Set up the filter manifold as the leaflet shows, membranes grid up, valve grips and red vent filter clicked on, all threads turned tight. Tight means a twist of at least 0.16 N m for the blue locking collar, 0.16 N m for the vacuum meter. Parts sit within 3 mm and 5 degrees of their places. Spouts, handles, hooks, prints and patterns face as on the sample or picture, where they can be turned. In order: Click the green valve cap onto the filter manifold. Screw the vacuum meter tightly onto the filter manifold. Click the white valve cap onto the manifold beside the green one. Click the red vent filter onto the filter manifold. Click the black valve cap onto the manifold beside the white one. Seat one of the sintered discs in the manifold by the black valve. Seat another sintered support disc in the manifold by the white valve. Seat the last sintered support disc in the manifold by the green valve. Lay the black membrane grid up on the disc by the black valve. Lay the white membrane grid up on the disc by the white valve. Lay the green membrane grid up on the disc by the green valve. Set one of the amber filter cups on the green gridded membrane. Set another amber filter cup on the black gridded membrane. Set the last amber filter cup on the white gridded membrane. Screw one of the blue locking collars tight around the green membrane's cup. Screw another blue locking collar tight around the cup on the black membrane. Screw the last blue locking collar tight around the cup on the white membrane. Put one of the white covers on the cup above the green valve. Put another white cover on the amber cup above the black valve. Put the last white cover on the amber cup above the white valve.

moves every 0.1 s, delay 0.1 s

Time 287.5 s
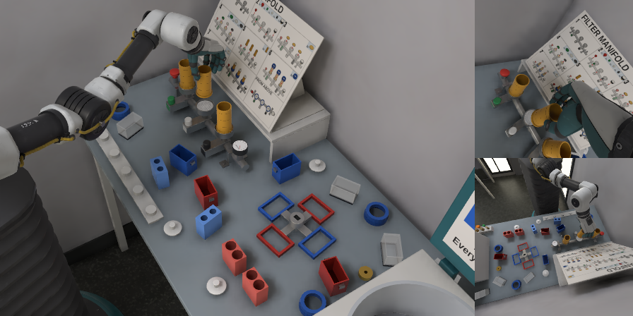C548 R478744551500600499550501587034t515521624i521569625m504571626r488564622l472566610e418704468

R499513499t501511498m500495498
R499507499
R499502499
R499500499
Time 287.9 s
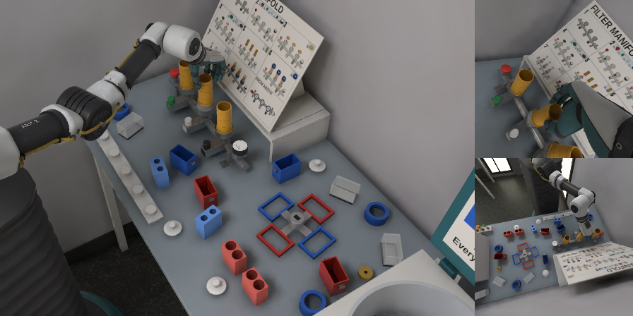C548 R479751552500600499550500587034t515521624i521569625m504571625r488564622l472566610e418705468

hold
hold
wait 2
R498498499
R497498498
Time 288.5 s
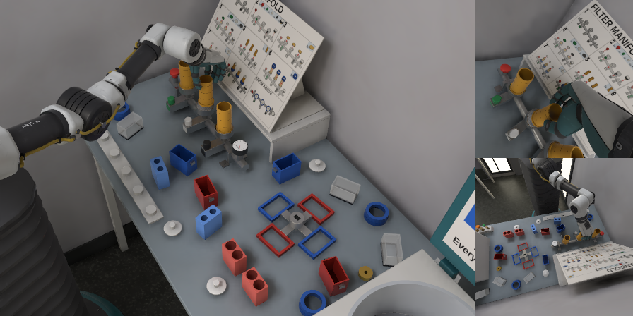C548 R479751551500600500550500587034t515521624i521569625m504571625r488564622l472566610e418705468

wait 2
R498498500
hold
R498499500
R498500501
